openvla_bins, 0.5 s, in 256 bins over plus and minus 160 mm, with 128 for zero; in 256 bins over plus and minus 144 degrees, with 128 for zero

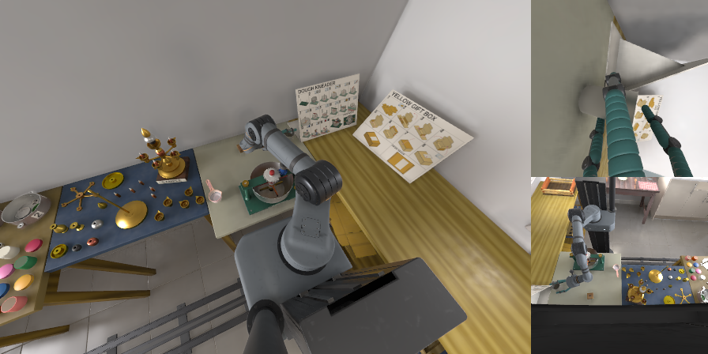R 146 -242 1048, 78 -27 57, -23 -96 -15, 89. Base. Head -22 58. Camera 823, 0 -53 -85

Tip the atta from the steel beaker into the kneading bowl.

130 128 130 128 128 128 117 128 128 128 128 128
